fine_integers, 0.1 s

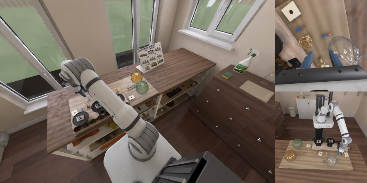R 700 119 146, -4 -14 -99, 89 -45 3, 50. Base. Head -40 49. Camera -16 100 791, 50 -42 -76, -64 -77 0
70007,11947,14593,25872,15930,-1589,4964,0,0,0,-6979,8564

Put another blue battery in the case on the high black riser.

73089,12680,11951,23844,18579,-1955,4963,-1,2,-4,-6970,8564
